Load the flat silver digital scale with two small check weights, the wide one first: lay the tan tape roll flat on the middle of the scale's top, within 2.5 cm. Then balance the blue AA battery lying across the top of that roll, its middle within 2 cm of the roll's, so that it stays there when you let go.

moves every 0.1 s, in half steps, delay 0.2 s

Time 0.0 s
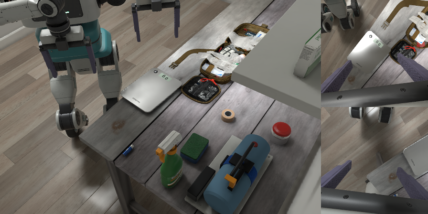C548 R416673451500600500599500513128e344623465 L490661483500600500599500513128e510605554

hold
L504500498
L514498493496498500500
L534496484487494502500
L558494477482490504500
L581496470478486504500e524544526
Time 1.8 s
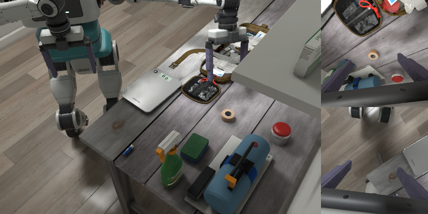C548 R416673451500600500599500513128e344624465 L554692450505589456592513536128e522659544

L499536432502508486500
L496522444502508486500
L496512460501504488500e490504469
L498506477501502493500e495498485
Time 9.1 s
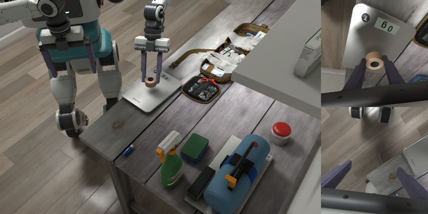C548 R416673451500600500599500513128e344624465 L481706471491589456598500480046e519630567

L498530501
L500524500
L500516500
L500508500
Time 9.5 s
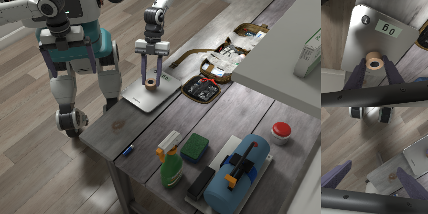C548 R416673451500600500599500513128e344624465 L480711471491589456598500480046e519632566

L501504502
hold
hold
L501502502
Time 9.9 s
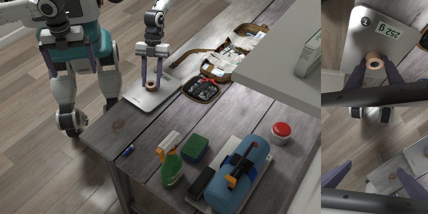C548 R416673451500600500599500513128e344623465 L481712471491589455598500480046e520632566

L501502502500500500520
hold
hold
hold
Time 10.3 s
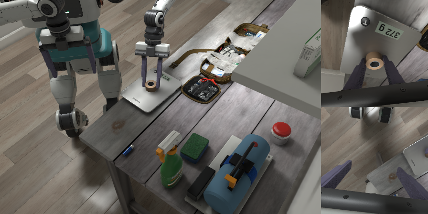C548 R416673451500600500599500513128e344624465 L481712471491589455598500480046e519631566

L500500500
hold
L500496500
L499474498
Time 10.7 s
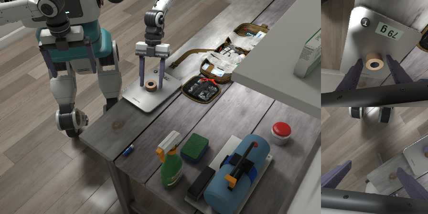C548 R416673451500600500599500513128e344624465 L481712471491589455598500480066e519632566

L499452494
L492444470502506499500
L486448447504512498474
L484464434504512498500e521654399
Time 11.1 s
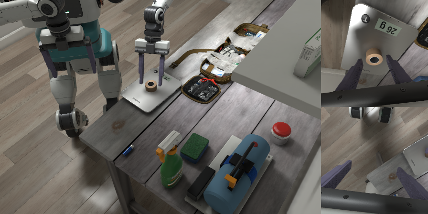C548 R416673451500600500599500513128e344623465 L480707471491589455598500481066e519631567

L484478430504510498500e500648385
L482486425503512496500
L478492417503512496500
L475496406503514496500
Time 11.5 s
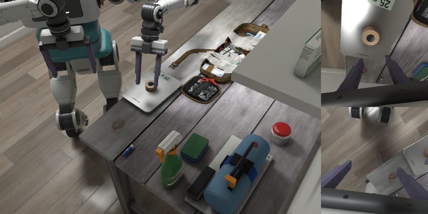C548 R416673451500600500599500513128e344623465 L477698455487590459596500471040e521663541

L474498399503514496500
L474500399504514498500
L474500399504514498500
L473502398501514497500
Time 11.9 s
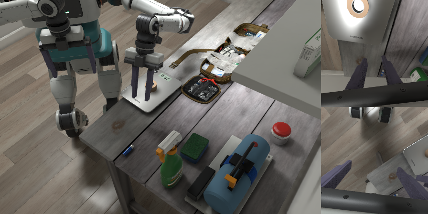C548 R416673451500600500599500513128e344623465 L471697435485592464592500461040e510671515

L475506397501514497500
L476508398501514497500
L479516406501514497500
L482524416501514497500
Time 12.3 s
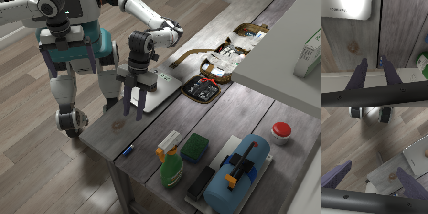C548 R416673451500600500599500513128e344623465 L465698413482593469587501450040e496668495

L488530437501514497500
L494534461501514497500
L500524482499508498500
hold
